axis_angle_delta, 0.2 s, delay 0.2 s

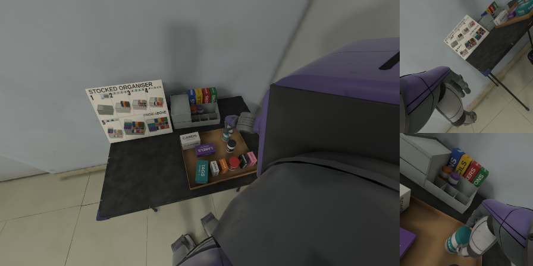R 330 -406 831, 0 0 -100, 89 -45 0, 23, tips 15 20 124, 15 72 126, 7 44 69, -10 41 61. L 176 455 881, 27 3 -96, -81 54 -21, 40, tips 15 -19 124, 24 -74 125, 6 -75 125, -10 -40 66. Base. Head -35 55. Camera 72 -41 1417, 47 -33 -82, -57 -82 0

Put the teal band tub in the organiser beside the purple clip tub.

right position: 0.9 -0.1 1.0; gripper: 0.8; thumb: 0.1 0.9 -0.1; index: 0.1 -0.9 -0.1; middle: 0.0 0.0 -0.4; ring: 0.0 0.1 -0.4
left gripper: 4.0; thumb: 0.0 0.0 0.0; index: 0.0 0.0 0.0; middle: 0.0 0.0 0.0; ring: 0.0 0.0 0.0
base: 0.0 0.0 0.0
